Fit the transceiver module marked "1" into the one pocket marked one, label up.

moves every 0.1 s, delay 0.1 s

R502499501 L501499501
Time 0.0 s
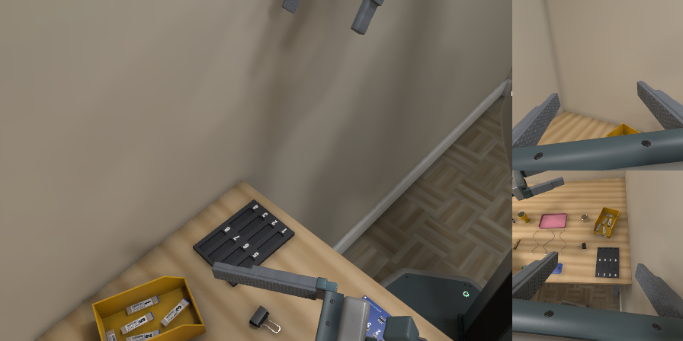C549 R528601418461573444435520573128e608515511 L487626310404507527527492596128e614634236

L496505505501500501500
L488514512502499501489
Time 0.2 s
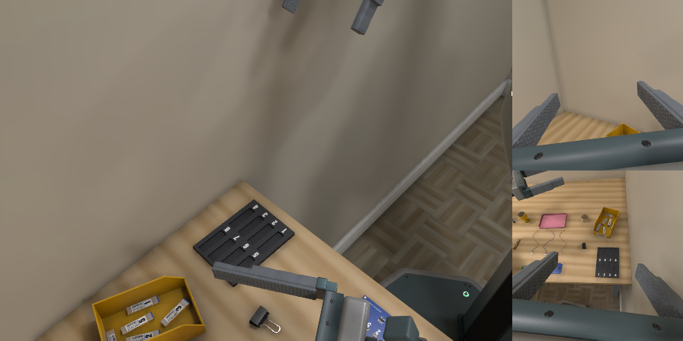C549 R528601418461573444435520573128e608515511 L487626310404507527527492596128e614634236

L478526520501502501500
L471535527499508499488
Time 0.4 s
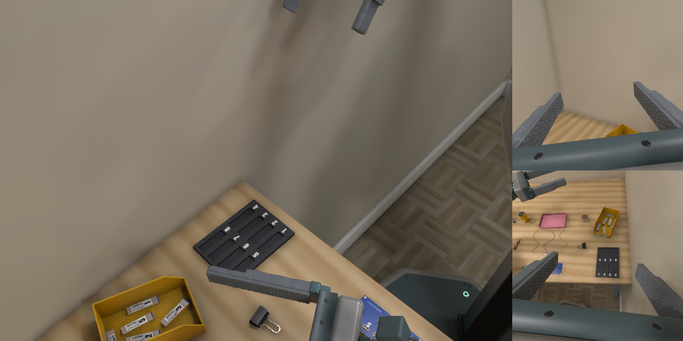C549 R528601418461573445435520573128e608515511 L485629312404506527526491596117e612635236

L468540532497514497500
L469543533495519496500
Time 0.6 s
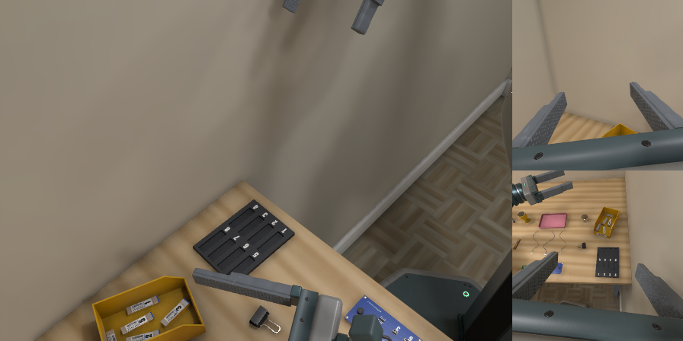C549 R528601418461573445435520573128e608515511 L479635316405506531530491595105e606636237

L473541531494521496490
R502499501 L479536526494519496500
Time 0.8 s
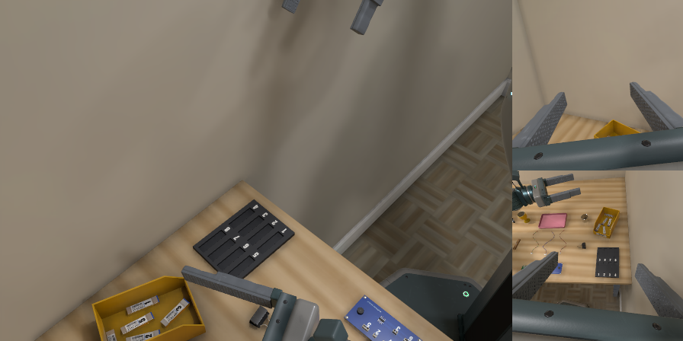C549 R527601418461573445435520573128e608515510 L474642322409509540539493592095e599635237

L483532522494517496500e469486502
L486527518494515496490e471487503
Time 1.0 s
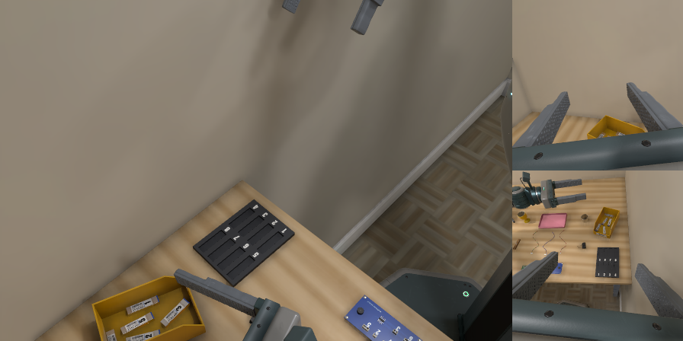C549 R528601418461573445435520573128e608515510 L470648326414512549549495587095e594632237

L489521515495513496500e475488503
L492515512496510497500e478486502
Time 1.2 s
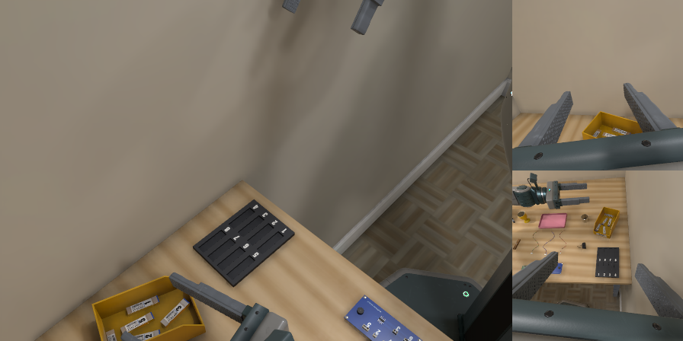C549 R528601418461573445435520573128e608515510 L468652329418516555556497583085e589631238

L494512510496508498500e480486502
L496512509496507498500
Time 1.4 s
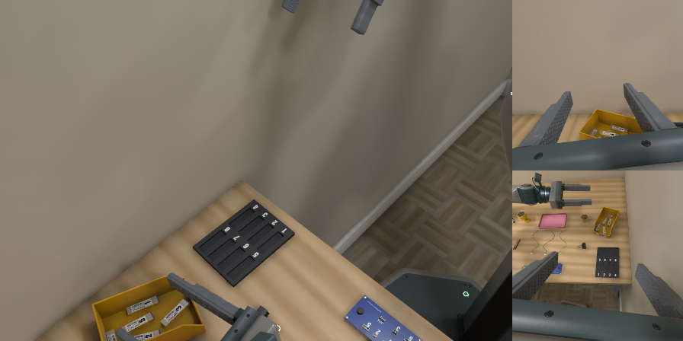C549 R527601418461573445435520573128e608515511 L466655331422518560560497580085e585629238

L496512509496507498500
L496511508496507498491
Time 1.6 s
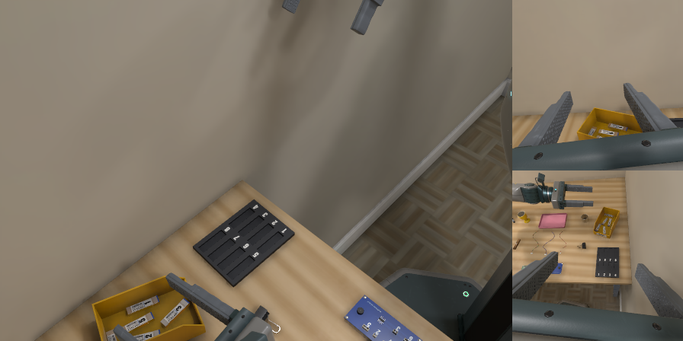C549 R527601418461573445435520573128e608515511 L465657332424520562563499578085e582627238

L496511508497507498500
L496510507497506498500
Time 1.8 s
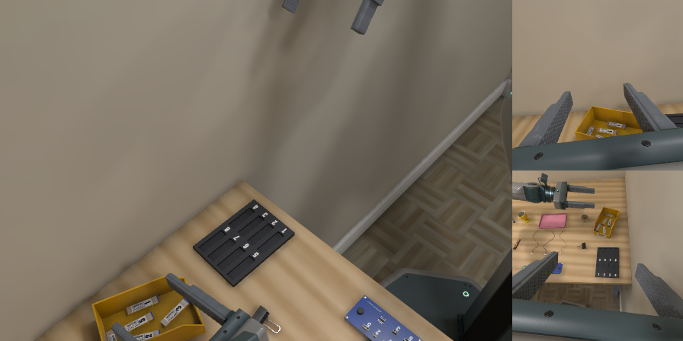C549 R528601418461573445435520573128e608515511 L464659333427522565566499575085e580625239

L497510507497506498500
L497509507496505498500
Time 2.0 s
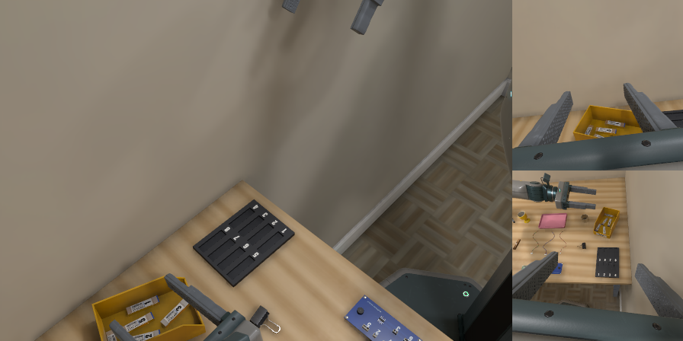C549 R527601418461573445435520573128e608515511 L463661334429524567569500573084e577623239

L498509507496506498500
L498509507496505498500
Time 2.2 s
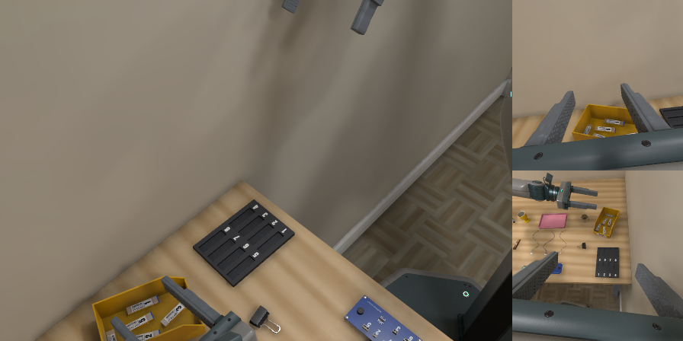C549 R527601418461573445435520573128e608515511 L462662335432526568571500571076e574620240

L498510507496506498500
L497512508496506497495
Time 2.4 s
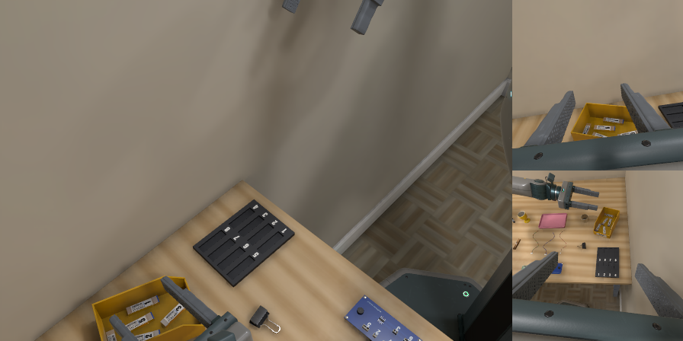C549 R528601418461573445435520573128e608515511 L462664336434528570573501569076e571618241

L495514510494508496500
L495517511493509495500
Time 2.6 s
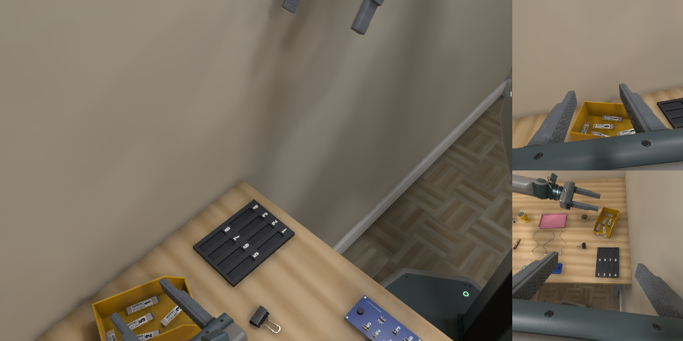C549 R528601418461573445435520573128e608515511 L461666338437530571575501566071e569616241

L494519512492510495500e469485515
L493523514490512493500
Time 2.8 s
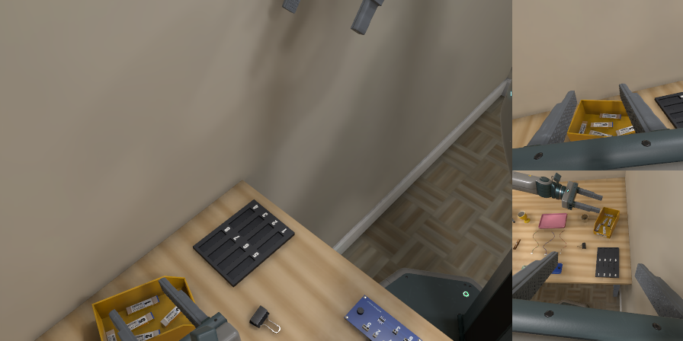C549 R528601418461573445435520573128e608515511 L460668339441534573579502562071e565613243

L493526515488514492500
L493526515487514491500
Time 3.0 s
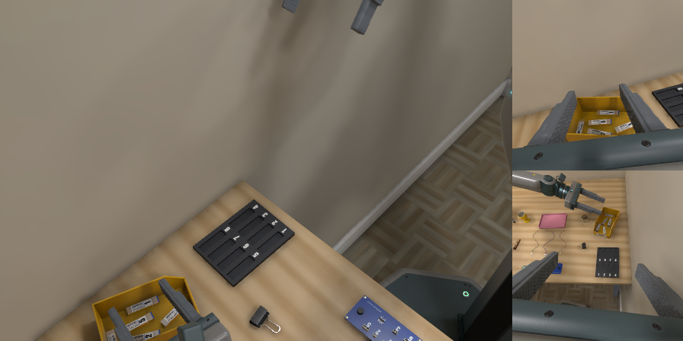C549 R528601418461573445435520573128e608515511 L459672341448540575583502556071e560611246

L494524513487513492500
L496519510489510493500
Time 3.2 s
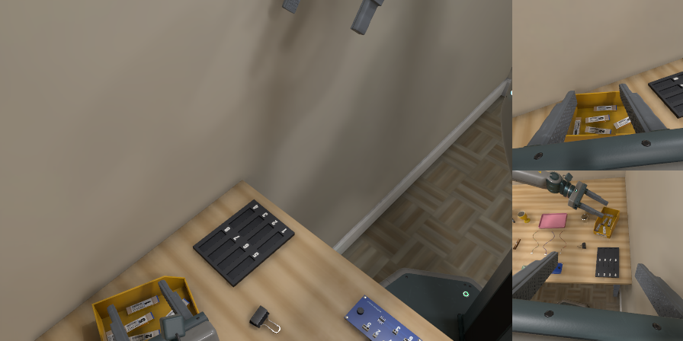C549 R527601418461573445435520573128e608515510 L457677344456547576587501549071e553608250

L498515508491507494500
L500509505494504496500
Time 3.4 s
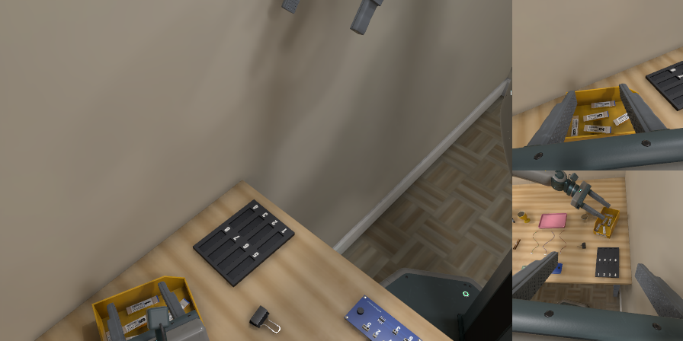C549 R527601418461573445435520573128e608515510 L456680345462553576590501544071e547605253

hold
hold
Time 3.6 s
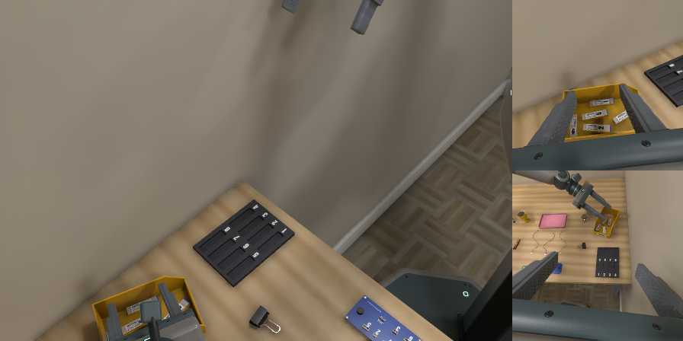C549 R527601418461573445435520573128e608515510 L456682346465557575591500542071e544603256

hold
hold
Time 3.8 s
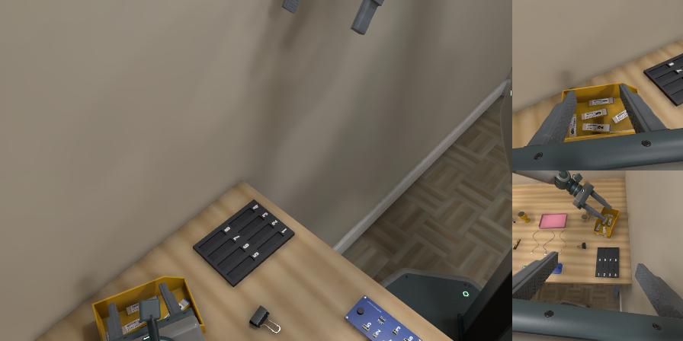C549 R528601418461573445435520573128e608515510 L456682346466557574591500542071e544603256

L501499501
hold
L502498502
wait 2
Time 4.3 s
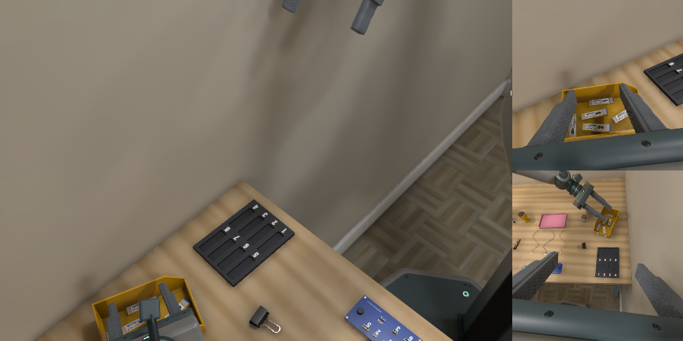C549 R527601418461573445435520573128e608515510 L456682346466557574591500542071e544603257

hold
L500506504
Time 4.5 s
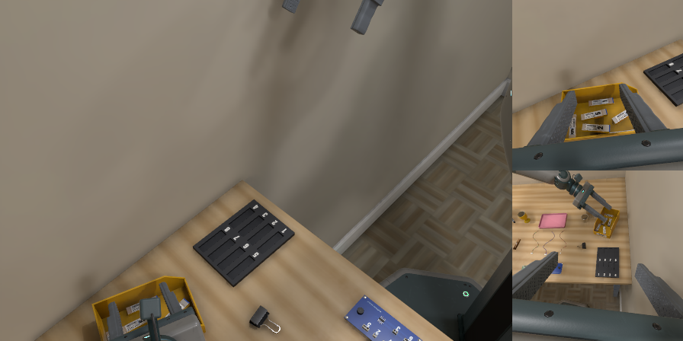C549 R528601418461573444435520573128e608515510 L456682346466557574591500542071e544602257

L499514508
L498523511
